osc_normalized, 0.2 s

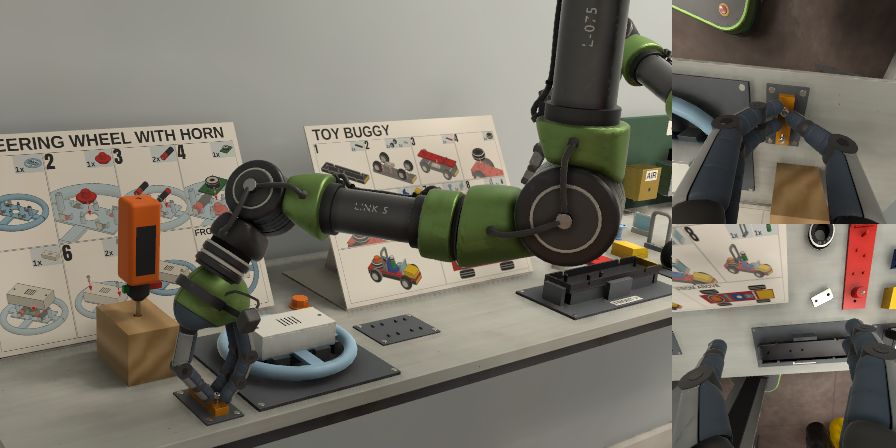R 619 -139 193, 14 5 -99, 30 -95 0, 126, tips 0 -75 146, 12 74 147, -12 74 147. L 263 522 24, 1 -6 -100, -29 96 -6, 2, tips 0 10 145, 12 -9 146, -12 -9 147. Base. Camera -691 721 524, 90 -32 -28, -31 -95 7

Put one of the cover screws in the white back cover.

[0.000, 0.000, 0.000, 0.000, 0.000, 0.000, -1.00, 0.000, 0.000, 0.000, 0.000, 0.000, 0.000, 0.000, 0.000, 0.000, -0.001, 0.000, 0.035, 0.000, 0.000, 0.000, 0.99, 0.000, 0.000, 0.000, 0.000, 0.000, 0.000, 0.000, 0.000, 0.000, 0.000, 0.000, 0.000]
